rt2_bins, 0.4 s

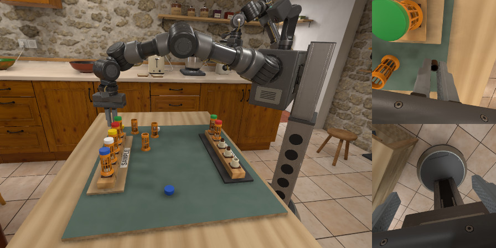R 317 15 1144, 0 0 -100, 0 -100 0, 110. L 492 737 914, 0 0 -100, 82 57 0, 11. Base. Camera -153 1160 1222, 52 -76 -38, -82 -58 5

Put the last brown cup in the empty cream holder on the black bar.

0 128 128 128 128 128 128 0 104 125 179 128 128 128 236 128 128 128
